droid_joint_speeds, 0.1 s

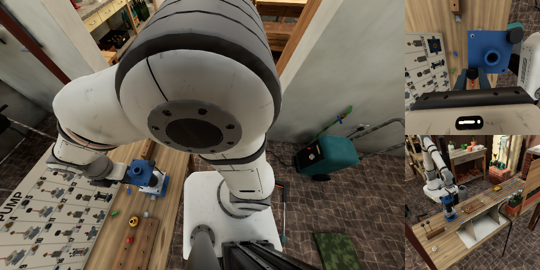R joints -81 15 117 0 48 -93, 129 434 273, 0 0 -100, -11 -99 0, 25. Torso joints 532. Base. Camera -8 145 788, 52 -3 -85, -5 -100 0

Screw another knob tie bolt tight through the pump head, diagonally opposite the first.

[0.01, 0.01, -0.01, 0.01, 0.00, 2.07, 1.00, 0.000, 0.000, 0.000, 0.00]
